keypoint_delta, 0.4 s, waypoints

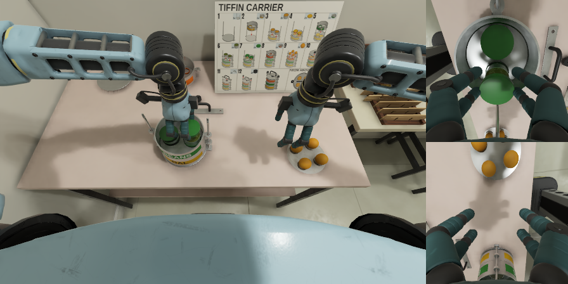R 199 415 247, 0 100 0, -8 0 -100, 65, tips 19 -41 131, 19 41 131, -19 41 131, -19 -41 131. L -85 436 273, 0 100 0, 9 0 100, 42, tips 18 29 131, 19 -29 131, -19 -34 131, -19 34 131. Base. Head 0 63. Camera 575, 0 89 45, 100 0 0

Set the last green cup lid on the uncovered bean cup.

R500500500500500505500500496t500500500i500501500m500500500r500500500 L500530500500500504501500495t500500500i500500501m500542484r500459484 B500500500 E500499
